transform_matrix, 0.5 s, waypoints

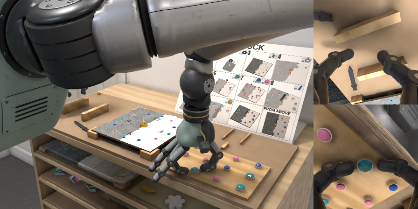R 385 -247 20, 0 -1 -100, -74 67 -1, 29, tips 0 -25 128, 23 102 129, 0 22 130, -23 102 129. L 494 313 92, 0 0 -100, 91 -42 0, 33, tips 0 26 145, 23 -101 131, 0 -25 147, -23 -102 129. Base. Camera -210 -577 465, 75 56 -36, 59 -80 -1
right matrix: -0.675 -0.738 0.002 0.385 -0.738 0.675 -0.006 -0.247 0.003 -0.005 -1.000 0.020; gripper: 0.029; thumb: 0.000 -0.025 0.128; index: 0.023 0.102 0.129; middle: 0.000 0.022 0.130; ring: -0.023 0.102 0.129
left matrix: 0.423 0.906 0.000 0.494 0.906 -0.423 -0.002 0.313 -0.002 0.001 -1.000 0.092; gripper: 0.033; thumb: 0.000 0.026 0.145; index: 0.023 -0.101 0.131; middle: 0.000 -0.025 0.147; ring: -0.023 -0.102 0.129
base: 0.000 0.000 0.000

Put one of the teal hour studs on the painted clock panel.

right matrix: -0.675 -0.738 0.000 0.385 -0.738 0.675 -0.006 -0.247 0.004 -0.004 -1.000 0.018; gripper: 0.016; thumb: 0.000 -0.019 0.129; middle: 0.000 0.015 0.130
left matrix: 0.423 0.906 0.000 0.494 0.906 -0.423 -0.002 0.312 -0.002 0.000 -1.000 0.092; thumb: 0.000 0.027 0.145; index: 0.023 -0.104 0.128; ring: -0.023 -0.103 0.129
